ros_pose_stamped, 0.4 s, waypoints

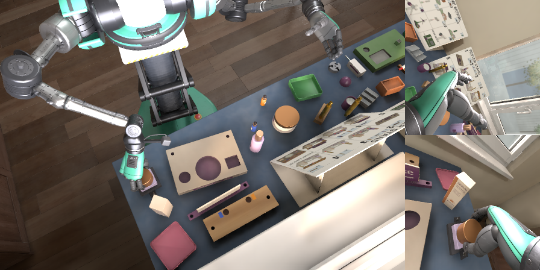R 563 -172 69, -1 -1 -100, 86 -51 0, 51, tips 14 14 124, 24 80 126, 6 80 125, -10 42 56, -22 42 51. L 395 522 297, 72 -68 16, -69 -66 29, 96, tips 15 12 123, 21 -106 124, 4 -106 125, -13 -107 122, -28 -104 102. Base. Camera 902 -12 1026, -40 8 -91, 30 95 -5
right_pose: {position: {x: 0.5631, y: -0.1723, z: 0.0687}, orientation: {x: 0.868, y: 0.496, z: -0.005, w: 0.003}}
right_gripper: {position: 0.0515}
right_thumb: {thumb_x: 0.0142, thumb_y: 0.0137, thumb_z: 0.1242}
right_index: {index_x: 0.0243, index_y: 0.0801, index_z: 0.1256}
right_middle: {middle_x: 0.0061, middle_y: 0.0804, middle_z: 0.1252}
right_ring: {ring_x: -0.0100, ring_y: 0.0420, ring_z: 0.0562}
right_little: {little_x: -0.0220, little_y: 0.0419, little_z: 0.0508}
left_pose: {position: {x: 0.3949, y: 0.5215, z: 0.2973}, orientation: {x: 0.630, y: -0.147, z: 0.659, w: 0.383}}
left_gripper: {position: 0.0960}
left_thumb: {thumb_x: 0.0150, thumb_y: 0.0120, thumb_z: 0.1231}
left_index: {index_x: 0.0211, index_y: -0.1056, index_z: 0.1242}
left_middle: {middle_x: 0.0040, middle_y: -0.1062, middle_z: 0.1253}
left_ring: {ring_x: -0.0126, ring_y: -0.1069, ring_z: 0.1215}
left_little: {little_x: -0.0281, little_y: -0.1044, little_z: 0.1022}
base: {forward: 0.0000, left: 0.0000, turn_left: 0.000}

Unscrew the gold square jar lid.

right_pose: {position: {x: 0.5623, y: -0.1753, z: 0.0664}, orientation: {x: 0.601, y: 0.799, z: -0.004, w: -0.002}}
right_gripper: {position: 0.0366}
right_thumb: {thumb_x: 0.0152, thumb_y: 0.0376, thumb_z: 0.1192}
right_index: {index_x: 0.0232, index_y: 0.0684, index_z: 0.1239}
right_middle: {middle_x: 0.0060, middle_y: 0.0662, middle_z: 0.1216}
right_ring: {ring_x: -0.0100, ring_y: 0.0426, ring_z: 0.0561}
right_little: {little_x: -0.0210, little_y: 0.0402, little_z: 0.0518}
left_pose: {position: {x: 0.3947, y: 0.5212, z: 0.2970}, orientation: {x: 0.630, y: -0.146, z: 0.659, w: 0.383}}
base: {forward: -0.0001, left: -0.0001, turn_left: 0.000}
